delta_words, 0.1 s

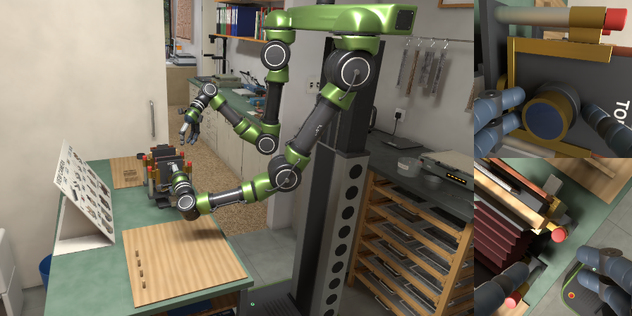R -201 494 1383, -24 97 -10, 44 20 88, 42, tips 0 -30 145, 12 29 146, -12 29 147. L -235 593 1209, -39 29 87, -11 -96 28, 51, tips 0 35 146, 12 -33 146, -12 -33 147. Base. Camera 1605, 2 38 93, 100 -4 0

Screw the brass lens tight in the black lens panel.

R close 1t500501500i500499500m500500500 L left 2 near 1 tipaway 12 cw 1 tipright 28t500500500i500500500m500499500 B500500500
